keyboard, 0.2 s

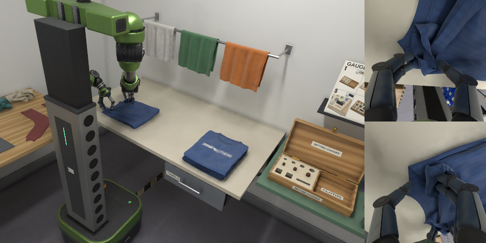R -333 1011 1882, 12 99 -8, 68 -14 -72, 46, tips 0 -32 146, 12 31 147, -12 31 146. L -447 1012 1716, 17 98 -12, 92 -20 -33, 45, tips 0 32 145, 12 -30 147, -12 -30 147. Base. Camera 1854, 4 53 84, 100 -8 0

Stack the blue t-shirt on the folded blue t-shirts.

R> a3 r3 w2 L> a3 r3 w2
